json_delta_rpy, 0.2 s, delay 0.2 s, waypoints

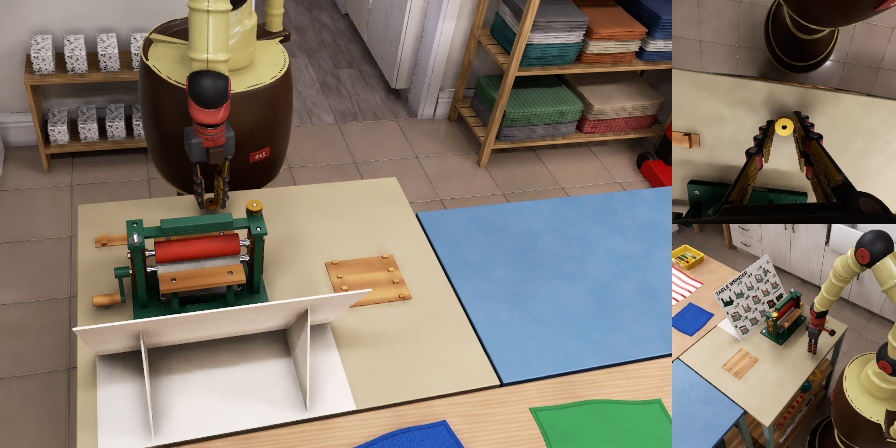R 334 -217 40, -1 0 -100, 23 97 0, 28. Base. Camera 1307 -782 1017, -53 51 -68, 62 78 11

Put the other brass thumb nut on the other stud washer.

{"arm": {"position": {"x": 29.0, "y": -41.3, "z": 71.4}, "rotation": {"roll": 0.0, "pitch": -0.1, "yaw": 20.3}, "grip": 0.11}, "base": {"forward": 0.6, "left": 0.0, "turn_left": 0.0}}
